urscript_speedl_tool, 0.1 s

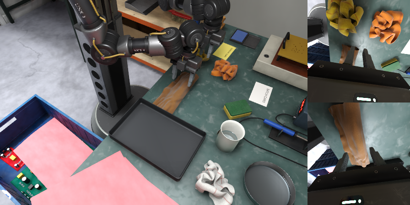R 118 651 625, -6 99 -9, 82 0 -57, 64. L 226 617 750, 0 100 0, 82 0 -57, 25. Base. Camera 741, 0 79 61, 100 0 0

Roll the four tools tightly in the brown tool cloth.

speedl(in_tool([0.017, -0.021, 0.045, 0.03, 0.03, 0.00]), a=5) # right
rq_move(90) # right
speedl(in_tool([0.000, 0.000, 0.000, 0.00, 0.00, 0.00]), a=5) # left
rq_move(197) # left
set_base([0.000, 0.000, 0.00])
